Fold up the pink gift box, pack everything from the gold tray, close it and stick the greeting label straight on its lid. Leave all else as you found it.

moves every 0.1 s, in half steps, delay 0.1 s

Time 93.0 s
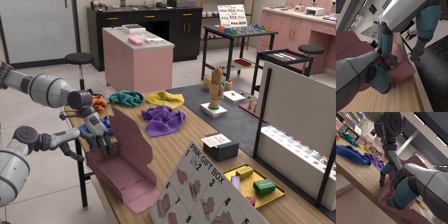C526 R420680522553582521565445553037t522530653i530588655m505587654e367664381 L436690536525597497436519575007t522455652i530429654m506427653e305629602

hold
Ri500496500
Ri500496500
Ri500495500
R504512502496502503500 Lt501498500i500501500m500501500
Ri501494500 L502496501t500499500i500501500m500501500
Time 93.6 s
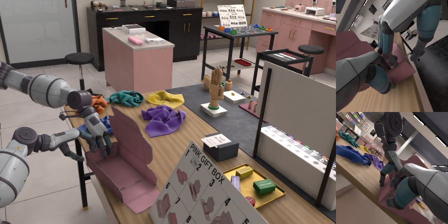C526 R420680522553582522564444552037t522530653i529588655m505587654e367664381 L436690536525597497436519575007t522455652i530429654m506427653e305629602

L502490501t500501500i500499500m500499500
L502480501
R504514500i500494499 L502468501503500504500t500501500i500499500m500499500
Ri500494499 L499456497508500511500t500501500i500499500m500498500
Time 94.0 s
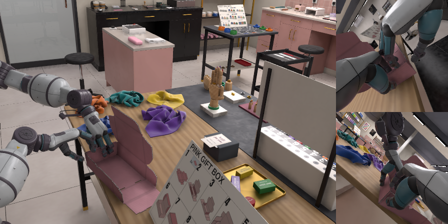C526 R420680522554582521565444552037t522530653i530588655m505587654e367664381 L436688536525597497436519575009t522456653i530427654m506426653e305628602

L497448496511502519500t500504500i500496500m500496500
Ri500494499 L496446500513502522500t500509500i500490500m500491500
Ri500493499 L491456509515502523500t500513501i500487500m500488501
L482472522515502523500t500512501i500489501
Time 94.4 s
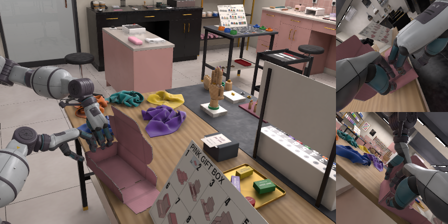C526 R420680522554582521565444552036t522530653i530587655m505587654e367664381 L435677536514599504436506576017t522460652i530423654m506421653e311625605

L480492526512502520500
L489510517505502512500i500498500
L497520505
Ri500492498 L502520501t500501500
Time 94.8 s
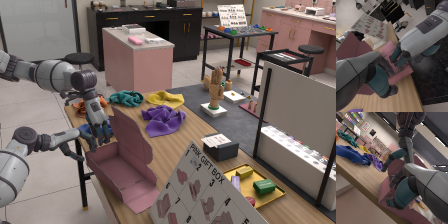C526 R420680522554582521565444552036t522530653i530587655m505587654e367664381 L431675540502599512437492577038t521471653i530412655m506412654e316622607

L502514501i500499500
L501514503
Li500497501
Ri500491498 Li500496501
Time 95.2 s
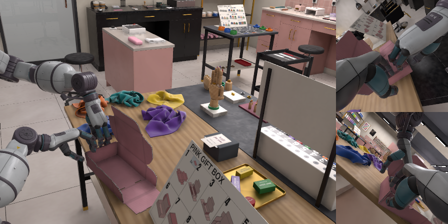C526 R420680522554582521565444552037t522530653i530588655m505587654e367664381 L431676540502599511437492577038t521472653i530414654m506412654e316622607

Li500495502
hold
Ri501490498 Li500494502
R503506499 L501502503
R504492496i500489499 L501476503i500493502
R508474484 L502458501
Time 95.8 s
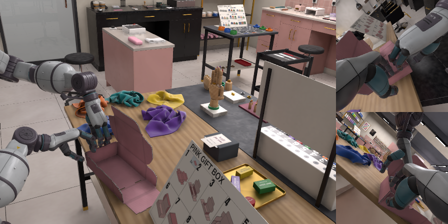C526 R420680522553582521565444552037t522530653i530588654m505587654e367664381 L431676540502599511437492577039t521472653i530414655m506412654e315622607

R516454459e522484464 L502466501i500500499
R517452448i500504501e527478455 Li500503499
R510472467i500508501 Li500503499
Ri500508501 L500502500
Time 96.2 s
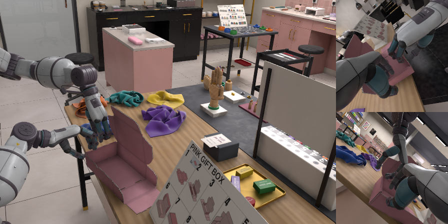C526 R423672515553583520565445553032t522530653i530578654m505587654e371661375 L431670540502599512437492577041t521472653i530410655m506412654e317620608

Li500501500
hold
R500502500
hold
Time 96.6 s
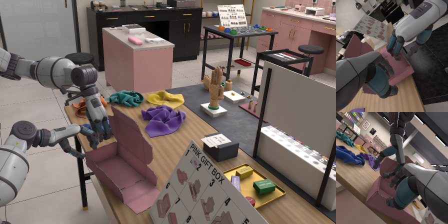C526 R423671514553583520565446553035t522530653i530586655m505587654e371661375 L431670540501599512437491577040t521472653i530411655m506412654e317620608

R501502498
R501504498
hold
hold
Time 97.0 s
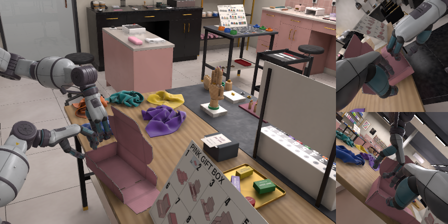C526 R423671514553583520565446553035t522530653i530586655m505587654e371661374 L431670540501599512437491577040t521472653i530412655m506412654e317620608

hold
R529480470502486505500t500498500i500502500m500502500 L499500479499476497500t500497500i500504500m500503500
R558458442502472510500e605430398 L498498459497450496500i500503500m500501500
R579452432504466511500i500502500e634400382 L499498448496442496500t501485497i500510498m500505499
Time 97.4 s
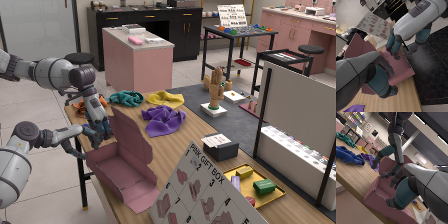C526 R427668510549584523563447557037t522529653i530587655m505587654e375658370 L430670538501599511428493569037t521471653i530413655m506413654e316621607

R589462440504468513500e634384390 L501498449496442494500t500498500i500503500m500502500
R593468448504468513500t500499500e628368401 L499500453496440494500t501492498i500506498m500503499
R595468454503466513500 L498498454497440492500t501485496i500511497m500506498
R597470455503466513500 L498500454499440493500t500503501i500498501m500501501
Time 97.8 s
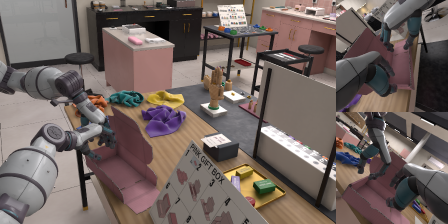C526 R445661498535587535552451570039t522528653i530588655m505589654e403635347 L431669527500600508405498531024t522463652i530420654m506417654e313633597

R594472456503470513500 L497500452498442495500m500499501
R562482471503482508500 L498502450498442495500t499512503
R524492488503492504500 L499508453499440493500i500497500
L497512453499440493500
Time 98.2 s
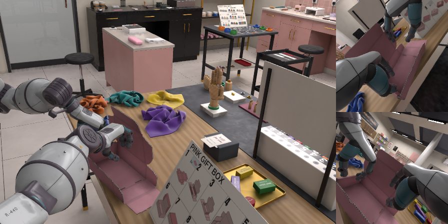C526 R460657491522589541542454578040t522528653i530588655m505589654e420608335 L431669517501600505401502488029t522466653i530417655m506417654e314649579

L496514455498442495500
L497520456498442495500
L502526461498444495500
L503536477501464498500e501522436
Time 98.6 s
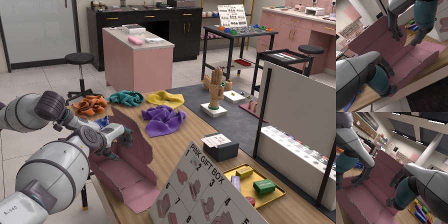C526 R459656491522588541541453578040t522528653i530588655m505589654e421607335 L430673508504600503415505447030t521467653i530417654m506417654e315661555

L504544493503488499500e493506483
L503548504e486500502
R504502506 L502548505t500497500i500501500m500501500e483502503
R524500523 L501528503t500494500i500504500m500505500e490500502
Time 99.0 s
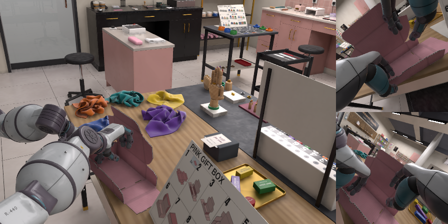C526 R460656491522588541541453578040t522528653i530588655m505589654e421607335 L431682506504600504421506438030t521467653i530417654m506417654e314664547

R545502540
R555500550 Lt500495500i500505500m500505500
R556500553 Lt500496500i500505500m500505500
R556500553 Lt500496500i500505500m500505500
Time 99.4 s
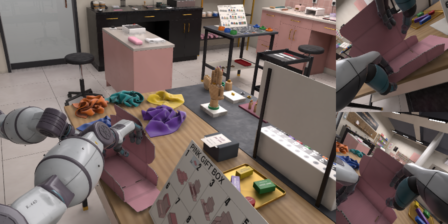C526 R469656500522588541541453578040t522528653i530588655m505589654e426611343 L431685507505600504421506439018t522461653i530422655m506422654e313664548

R545500543e534508544 Lt500496500i500499500m500505500
R502502496e501496498 Lt500496500i500498500m500505500
R453504447e464486448 Lt500495500m500505500
R427504423e444480425 Lt500495500m500505500
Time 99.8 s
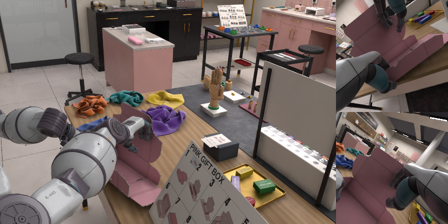C526 R474657504522589541541454578040t522528653i530588655m505589654e432612350 L431685507504600504421506439010t522456653i530422655m506428655e313664548

R430504426e446476430 Lt499495500m500505500
R457504456e467482459 Lt499495500m500505500
Lt500494498i500504499m500502499
Lt502481492i500513496m500506496
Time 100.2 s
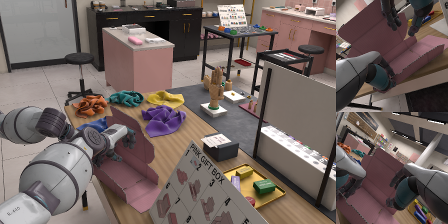C526 R462657491522588542541453578040t522528653i530588655m505589654e421608336 L431684506505600504421506439004t521452654i530422655m506433655e313664548

Lt504468485i500521492m501510494
Lt504467484i500520492m501513493
Li499519492m501514493
R496498498
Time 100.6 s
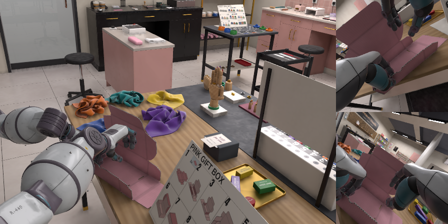C526 R462658492522588541541453578040t522528653i530588655m505589654e422608336 L431685507505600504421506439000t522447652i530428653m506432654e313664548

R498498499 L501498498
Lt504469484
L500500500
R498500499
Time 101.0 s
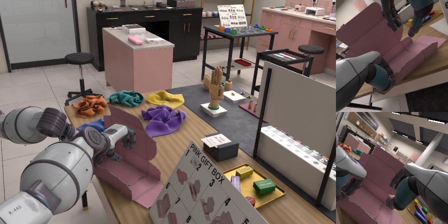C526 R462657492522588541541453578040t522528653i530588655m505589654e422607336 L431684506505600504421506439000t522447652i528429653m506433654e313664548

hold
R499498488501508507500
R498498468501522521500
R495500453501530530500
